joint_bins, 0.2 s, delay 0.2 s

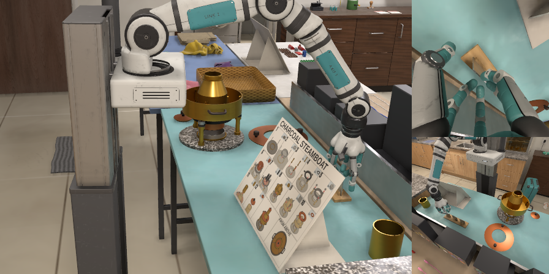R joints 1 69 74 16 39 -110, 675 38 91, -2 17 -98, -12 98 17, 65, tips 0 -81 147, 13 -4 147, 12 16 147, -12 16 147, -13 -4 147. Torso joints 860. Base. Camera 136 -1436 847, 6 92 -39, 100 -6 2

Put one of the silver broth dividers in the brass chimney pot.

128 130 127 131 127 126 107 128 128 128 128 128 128 128 128 128 128 128 128 128 128 128 128 128 128 128
